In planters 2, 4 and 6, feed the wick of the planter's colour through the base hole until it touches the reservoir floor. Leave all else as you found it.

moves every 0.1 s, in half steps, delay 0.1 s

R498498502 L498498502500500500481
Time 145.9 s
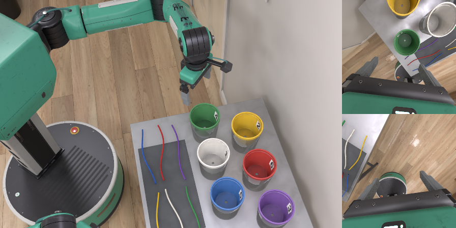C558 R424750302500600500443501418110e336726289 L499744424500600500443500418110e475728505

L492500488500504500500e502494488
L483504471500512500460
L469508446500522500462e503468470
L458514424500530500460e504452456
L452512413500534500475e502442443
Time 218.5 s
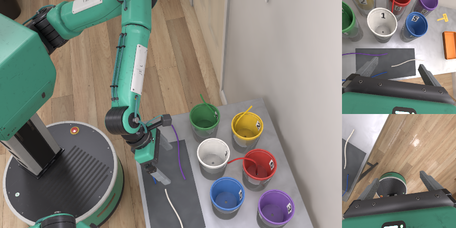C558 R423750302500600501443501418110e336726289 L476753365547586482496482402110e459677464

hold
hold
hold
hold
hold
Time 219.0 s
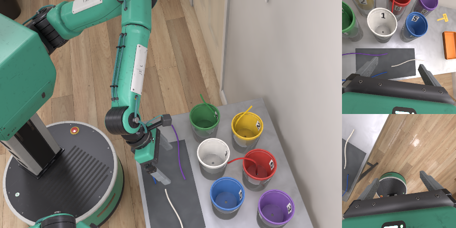C558 R423750302500600501443501418110e336726289 L475753365547586482496482402110e459677464

done
